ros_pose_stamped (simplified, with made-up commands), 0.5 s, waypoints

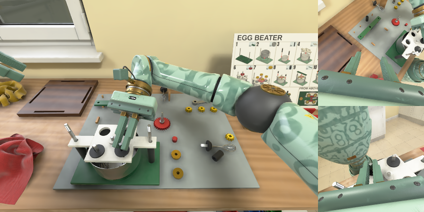R 388 87 988, -88 23 -42, 25 97 1, 10. L 540 366 1089, 30 -53 -79, -87 -48 0, 50. Base. Head 0 42. Camera 193 1 1280, 74 0 -67, 0 -100 0
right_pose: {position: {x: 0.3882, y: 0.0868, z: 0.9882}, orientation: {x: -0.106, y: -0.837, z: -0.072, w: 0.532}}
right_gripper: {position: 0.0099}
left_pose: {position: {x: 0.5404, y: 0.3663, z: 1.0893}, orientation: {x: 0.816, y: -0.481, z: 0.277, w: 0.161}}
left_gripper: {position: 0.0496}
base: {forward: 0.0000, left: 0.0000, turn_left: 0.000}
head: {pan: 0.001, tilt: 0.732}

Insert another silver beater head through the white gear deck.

right_pose: {position: {x: 0.3884, y: 0.0865, z: 0.9828}, orientation: {x: -0.107, y: -0.838, z: -0.072, w: 0.531}}
right_gripper: {position: 0.0000}
left_pose: {position: {x: 0.5404, y: 0.3661, z: 1.0892}, orientation: {x: 0.816, y: -0.481, z: 0.277, w: 0.161}}
base: {forward: 0.0000, left: 0.0001, turn_left: 0.000}
